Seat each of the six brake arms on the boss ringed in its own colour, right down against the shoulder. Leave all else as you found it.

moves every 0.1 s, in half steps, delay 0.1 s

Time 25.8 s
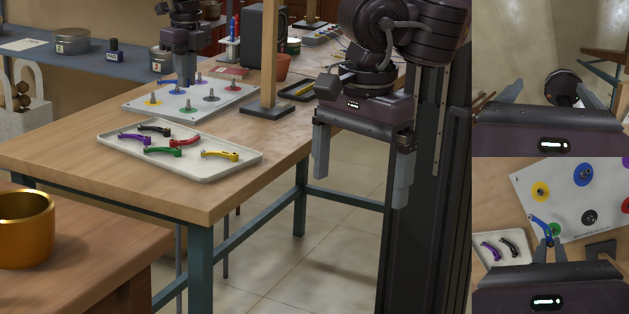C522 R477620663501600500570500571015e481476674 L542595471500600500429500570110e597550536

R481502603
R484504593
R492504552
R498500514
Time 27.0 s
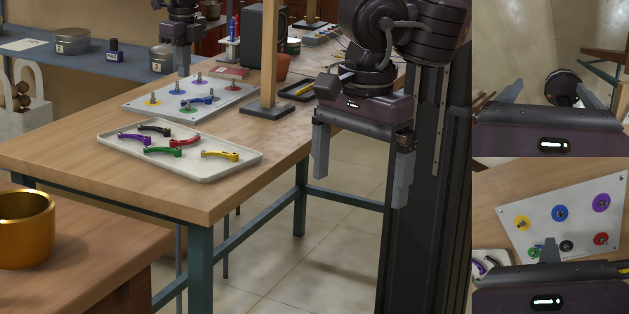C522 R475621683500600499561500580000e481477674 L542595471500600500429500570110e597550536

R550504473500450500500
R553508470499450502500
R546512474499450502500
R535516481502450501500
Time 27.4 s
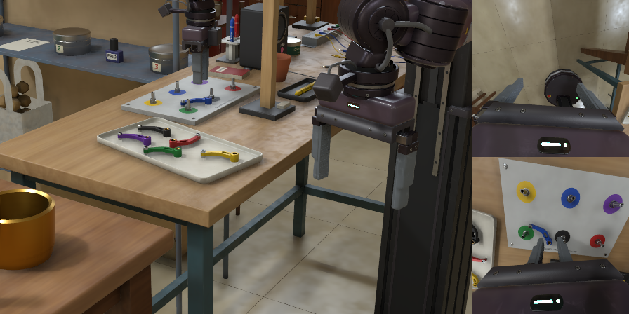C522 R486623677500600499527501596026e481477674 L542595471500600500429500570110e597550536

R522516490502462501500
R512514495500476500500
R504508499
R502502501500498500500
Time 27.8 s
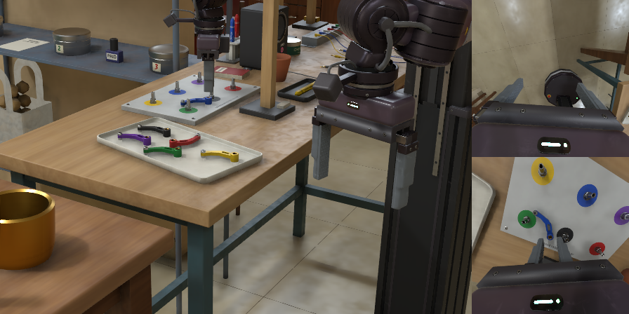C522 R489626675500600500501500600026e481481674 L542595471500600500429500570110e597550536

hold
hold
R501514498500496500500
R499528498500492500500
R501528498499494502500
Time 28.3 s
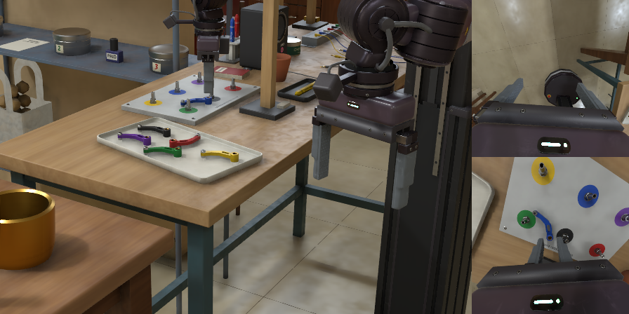C522 R489628675500600500500500600026e481483673 L542595471500600500429500570110e597550536

R502522501
R504514501
R502508501500500500500
hold
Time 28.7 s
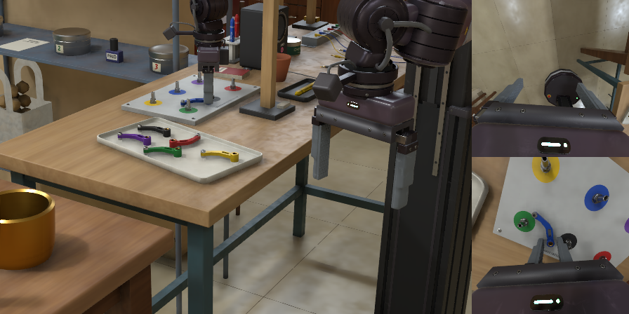C522 R489633675500600500497500600026e482488673 L542595471500600500429500570110e597550536

R502500499
R502498499500500500474
hold
hold
hold
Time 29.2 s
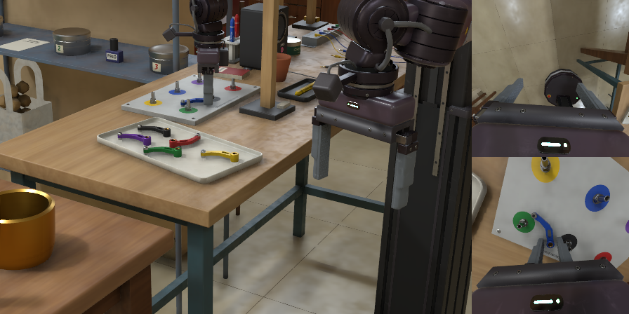C522 R489634675500600500497500600026e482489673 L542595471500600500429500570110e597550536

hold
hold
hold
hold
R502482499
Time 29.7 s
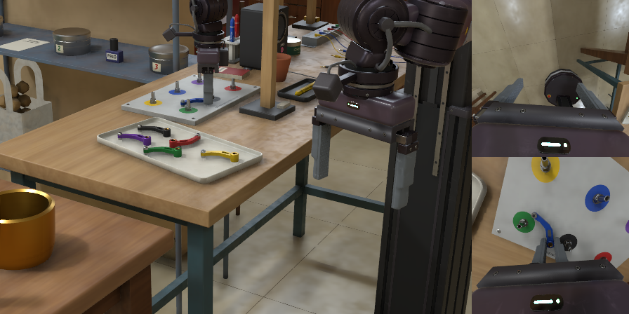C522 R489634675500600500497500600015e482489673 L542595471500600500429500570110e597550536

R502464501
R493452510500498500500
R483446522
R464452541498496499500
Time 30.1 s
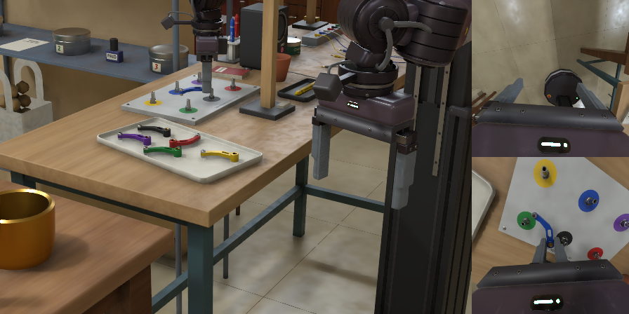C522 R487626676500600500496500600015e481482674 L542595471500600500429500570110e597550536

R449466558500494500500
R445482565500494500500
R448496561500494500500
R457508552499494502500
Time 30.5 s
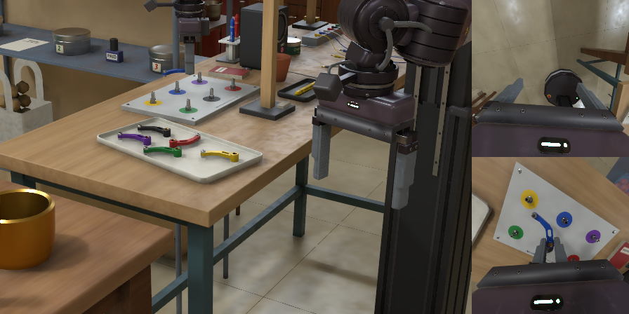C522 R476620689500600500492500600015e481476674 L542595471500600500429500570110e597550536

R470516537499496502500
R483518520
R493514508502498501500
R499506502
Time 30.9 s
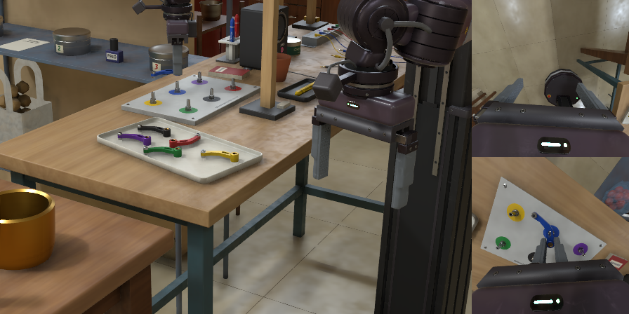C522 R470624696500600500489500599015e481482674 L542595471500600500429500570110e597550536

R502502499
hold
hold
R502508501
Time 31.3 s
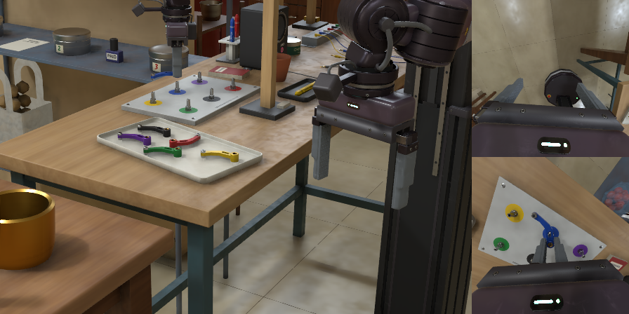C522 R470624696500600500489500599015e482483674 L542595471500600500429500570110e597550536

R502516501
R502514501
R502508501
R502502501
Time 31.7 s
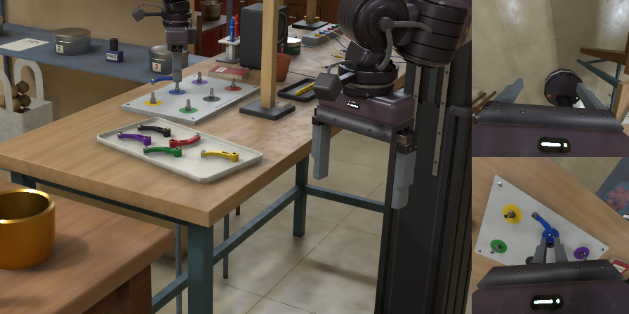C522 R470627696500600500489500599015e482485673 L542595471500600500429500570110e597550536

hold
hold
R502506499
R504512499
R502512501
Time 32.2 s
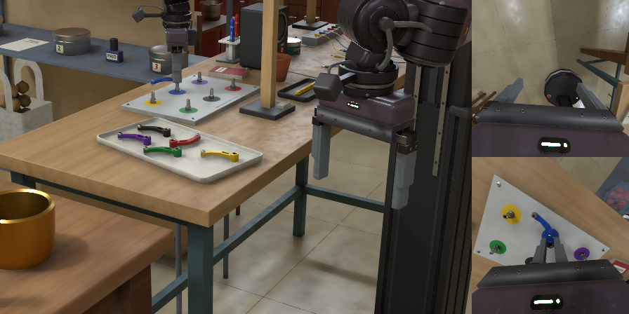C522 R470628696500600500489500599015e482487673 L542595471500600500429500570110e597550536

R502510501
R502508501
R502508501
hold
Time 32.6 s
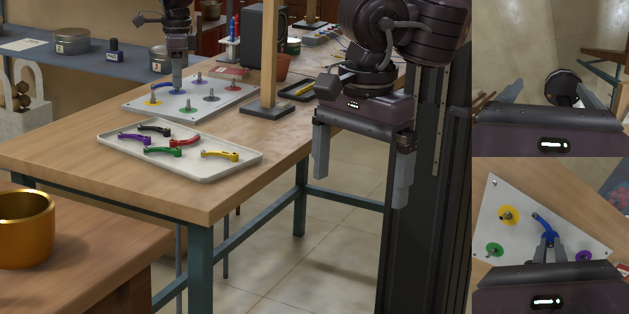C522 R470631696500600500489500599015e482490673 L542595471500600500429500570110e597550536

hold
hold
R502500501500500500511
hold
R502498501
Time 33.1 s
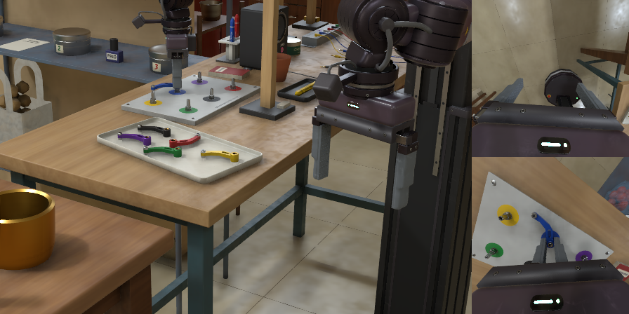C522 R470631696500600500489500599015e482490673 L542595471500600500429500570110e597550536

hold
hold
R504498499
hold
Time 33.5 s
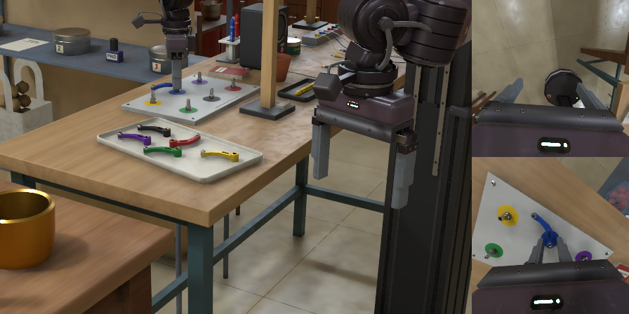C522 R470632696500600500489500599026e482490673 L542595471500600500429500570110e597550536

hold
hold
R502480501
R501460496
R504456472500498500500
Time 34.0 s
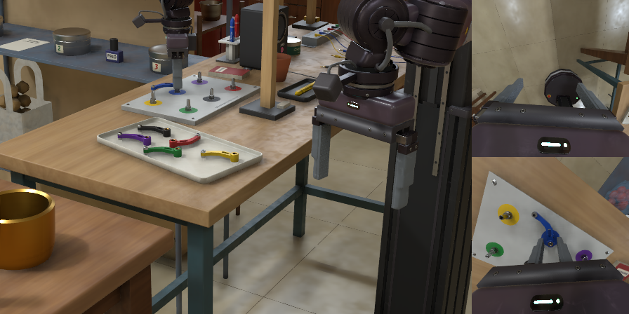C522 R470630696500600500489500599026e482488673 L542595471500600500429500570110e597550536

R507460444500496500500
R508470419500494500500
R508480400500492500500
R508488392498492499500
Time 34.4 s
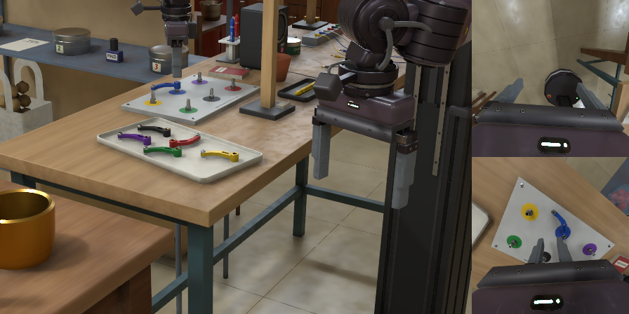C522 R470622685500600500486500599026e481477674 L542595471500600500429500570110e597550536

R508492392498494499500
R508494392500494500500
R509498390500492500500
R508500392500492500500
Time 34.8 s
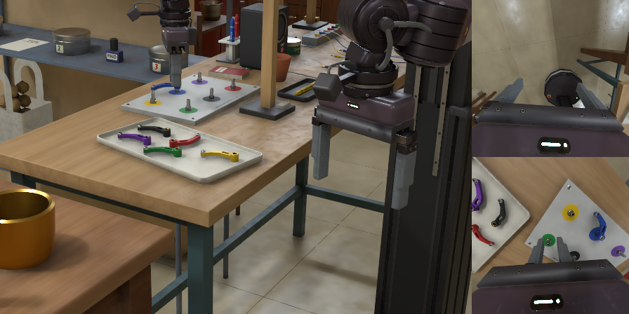C522 R471620661500600500481500598026e481476673 L542595471500600500429500570110e597550536

R510504392500492500500
R510508392500492500500
R508510392500494500500
R506514397500494500500
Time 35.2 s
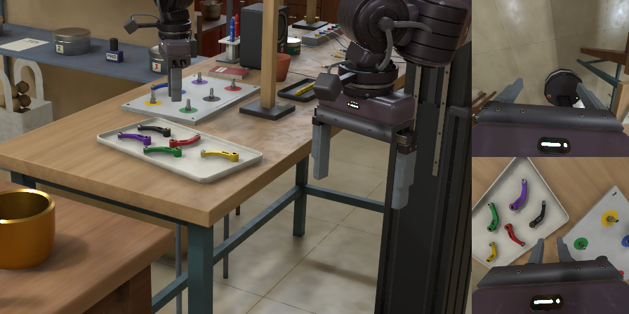C522 R473621636500600500474500597026e479484671 L542595471500600500429500570110e597550536

R508518406500492500500e487560467
R508524425500492500500
R504526445499494502500
R505524470500496500500
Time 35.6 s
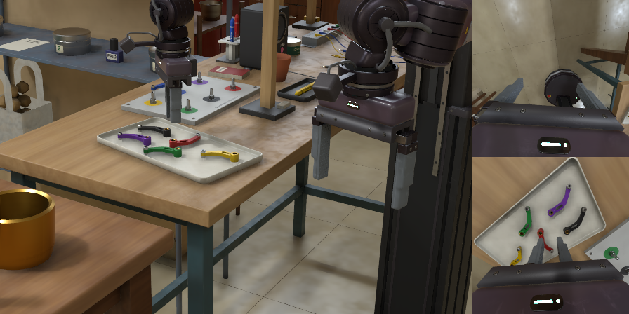C522 R473625616500600500469500595026e477497664 L542595471500600500429500570110e597550536

R503518490500496500500
R504510499
hold
hold
